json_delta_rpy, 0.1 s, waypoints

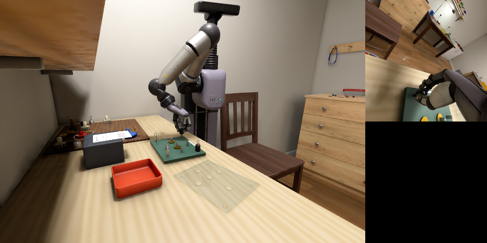R 299 -261 831, 0 0 -100, 53 85 0, 10, tips 12 28 104, 20 50 105, 5 51 105, -8 36 47. Base. Camera 945 -478 1043, -92 32 -25, 33 95 0

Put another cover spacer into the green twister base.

{"arm": {"position": {"x": -1.0, "y": -1.4, "z": -14.5}, "rotation": {"roll": 0.3, "pitch": 0.2, "yaw": -0.1}, "grip": 0.00, "thumb": {"thumb_x": 1.2, "thumb_y": 11.0, "thumb_z": -3.3}, "index": {"index_x": -1.1, "index_y": -5.1, "index_z": -1.8}, "middle": {"middle_x": 0.5, "middle_y": -5.7, "middle_z": -1.7}, "ring": {"ring_x": 0.0, "ring_y": -0.9, "ring_z": 0.8}}, "base": {"forward": -0.7, "left": -0.1, "turn_left": 0.0}}
